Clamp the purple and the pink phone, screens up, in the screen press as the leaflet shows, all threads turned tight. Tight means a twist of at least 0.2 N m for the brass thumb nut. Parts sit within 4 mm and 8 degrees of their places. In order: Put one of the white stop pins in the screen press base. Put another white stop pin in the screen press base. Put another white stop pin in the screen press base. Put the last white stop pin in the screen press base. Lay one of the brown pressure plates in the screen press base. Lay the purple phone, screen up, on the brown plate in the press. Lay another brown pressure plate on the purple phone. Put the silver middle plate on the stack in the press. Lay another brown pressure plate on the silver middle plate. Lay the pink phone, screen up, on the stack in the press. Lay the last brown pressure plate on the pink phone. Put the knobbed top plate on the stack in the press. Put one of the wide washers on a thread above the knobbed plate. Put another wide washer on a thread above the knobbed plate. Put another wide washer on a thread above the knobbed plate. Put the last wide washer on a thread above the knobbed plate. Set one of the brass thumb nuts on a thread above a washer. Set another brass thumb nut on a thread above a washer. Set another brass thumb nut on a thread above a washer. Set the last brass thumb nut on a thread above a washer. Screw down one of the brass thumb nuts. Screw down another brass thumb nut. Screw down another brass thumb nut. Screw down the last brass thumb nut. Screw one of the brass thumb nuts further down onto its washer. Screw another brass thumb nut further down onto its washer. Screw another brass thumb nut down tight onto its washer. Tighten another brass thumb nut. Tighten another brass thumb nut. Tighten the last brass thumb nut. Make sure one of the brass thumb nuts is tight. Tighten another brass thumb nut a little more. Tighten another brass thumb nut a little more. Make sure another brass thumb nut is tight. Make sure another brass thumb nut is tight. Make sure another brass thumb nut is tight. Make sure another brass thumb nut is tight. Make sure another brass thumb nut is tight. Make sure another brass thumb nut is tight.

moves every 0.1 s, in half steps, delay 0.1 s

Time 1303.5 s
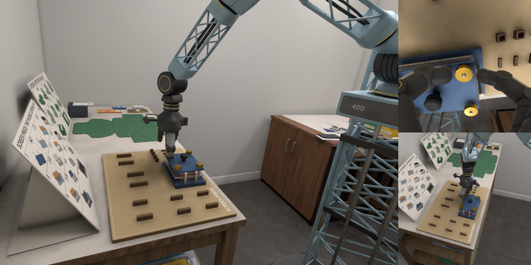C519 R481601467500600500481500598033t500470658i530625657m500527660r470624657e547445428

hold
Rt500501500m500499500
Rt500504500m500495500
Rt500508500m500492500
Rt500510500m500489500
Rt500510500m500493500
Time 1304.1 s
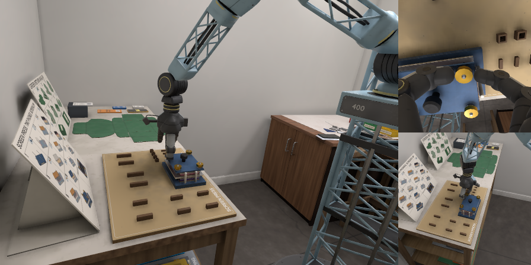C519 R481601467500600500481500598024t500475658i530625657m500522660r470624657e547445428

Rt500498500m500498499
Rt500503496i500496504m500489493r500498502
Rt500508493i500493506m500480487r500494505
Rt500513492i500493506m500476486r500491508
R501498498500506500500i500492506m500478487r500491507
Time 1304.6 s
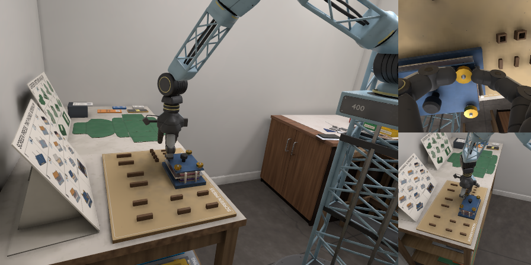C519 R481601467500600500482501598018t500477657i530619662m500518659r470619662e547445428

R501498498500514500500t500514493i500492506m500477487r500492506
R501498498500522500500i500492506r500492506
R501498498502530501500i500492505m500477488r500492505
R501498498502534501500i500492505r500493505
R501498498500534500500i500493504r500496502
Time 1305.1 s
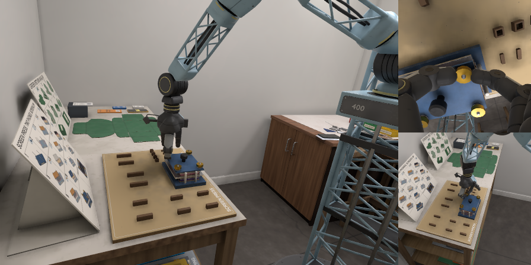C519 R481601467500600500503500600017t500477657i530607670m500518659r470607671e547446425

R501500498500524500500i500492504r500496502
Ri500493504m500476486r500501499
hold
Ri500495502
Rt500512495i500497501m500479489r500506497
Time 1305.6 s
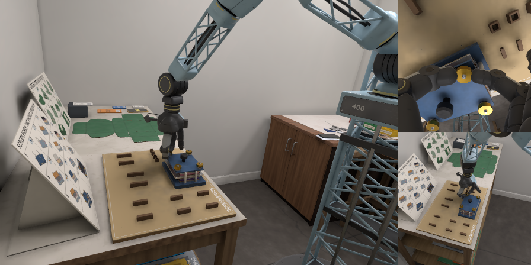C519 R481601467500600500513500599018t500477657i530599675m500518660r470603674e547446424

R500498500t500505498i500500499m500491496r500501499
Rt500499500i500503499m500499500r500498501
R501498498m500500499r500495503
R501498498m500500499r500495503
Rt500499499m500500499
